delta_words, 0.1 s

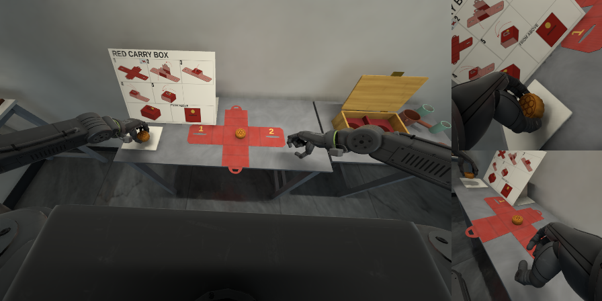R 242 485 256, -38 91 -20, -46 0 89, 12, tips 14 22 91, 14 57 92, 5 36 62, -8 34 56, -18 33 50. L -349 532 353, 0 100 0, -23 0 -97, 42, tips 13 -12 104, 18 -67 105, 3 -67 105, -10 -61 102, -23 -64 92. Base. Camera 1377, 0 88 47, 100 0 0

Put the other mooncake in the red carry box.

R right 0 open 1t500500500i500500500m500500500r500500500l500500500 L right 67 up 3 away 11 cw 4 close 15t501491499i499505499m500504499r500499500l500499500 B500500500
